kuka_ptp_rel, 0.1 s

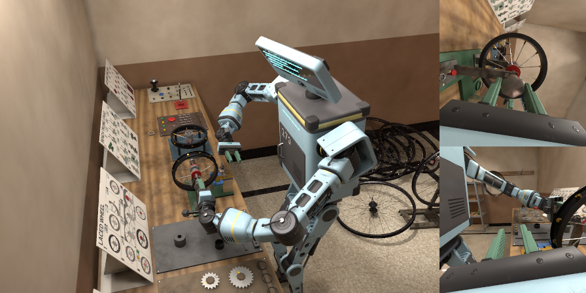R joints 53 67 -82 117 -5 40 -135, 301 -124 163, 0 100 -1, 98 1 20, 32. L joints 69 30 -85 73 -7 48 -27, 496 3 154, -1 -100 -1, -10 -1 100, 46. Torso joints 515. Base. Camera 679 1129 1166, -19 -79 -58, -97 25 -1

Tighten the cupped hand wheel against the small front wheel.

L: PTP_REL {A1 -1.62, A2 -0.33, A3 2.89, A4 -0.08, A5 -3.33, A6 0.45, A7 -9.63}
L: GRIP(37.6)
